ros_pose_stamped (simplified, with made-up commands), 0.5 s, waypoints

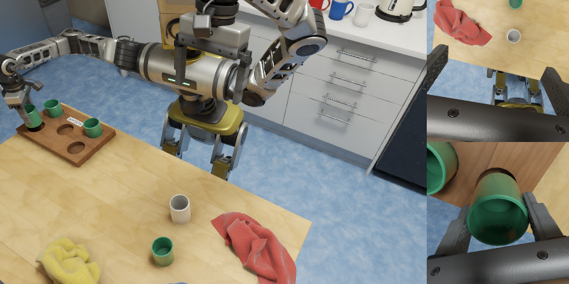R 275 -540 894, 0 0 -100, 85 53 0, 57. L 383 219 1322, 21 -2 -98, -9 -100 0, 110. Base. Camera 832 422 1691, -64 -27 -72, -40 92 1
right_pose: {position: {x: 0.2750, y: -0.5396, z: 0.8937}, orientation: {x: -0.484, y: -0.875, z: 0.002, w: 0.001}}
right_gripper: {position: 0.0575}
left_pose: {position: {x: 0.3830, y: 0.2195, z: 1.3224}, orientation: {x: 0.994, y: -0.042, z: 0.104, w: 0.006}}
left_gripper: {position: 0.1100}
base: {forward: 0.0000, left: 0.0000, turn_left: 0.000}

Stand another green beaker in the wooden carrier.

right_pose: {position: {x: 0.2736, y: -0.5406, z: 0.8900}, orientation: {x: -0.484, y: -0.875, z: 0.001, w: 0.001}}
right_gripper: {position: 0.0528}
left_pose: {position: {x: 0.3830, y: 0.2196, z: 1.3225}, orientation: {x: 0.994, y: -0.042, z: 0.104, w: 0.005}}
base: {forward: -0.0002, left: 0.0000, turn_left: 0.000}
